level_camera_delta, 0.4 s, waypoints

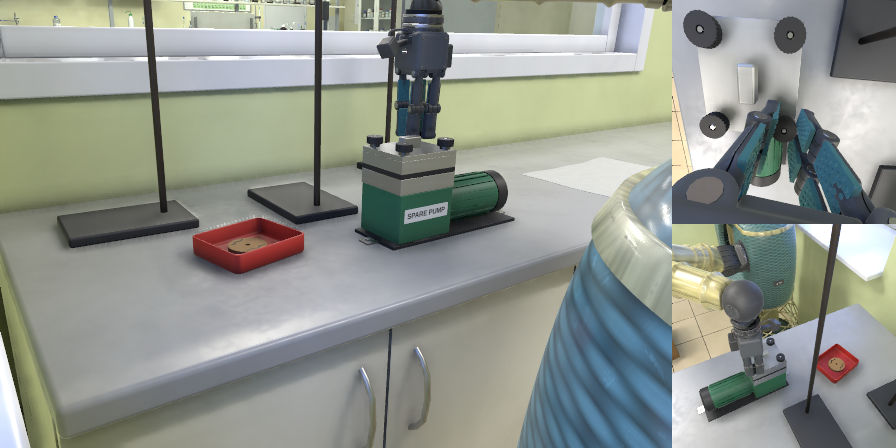R 134 151 944, 0 100 1, -36 -1 93, 21. Camera 320, 1 32 95, 100 -2 0

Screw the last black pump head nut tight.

R499501500500601501479
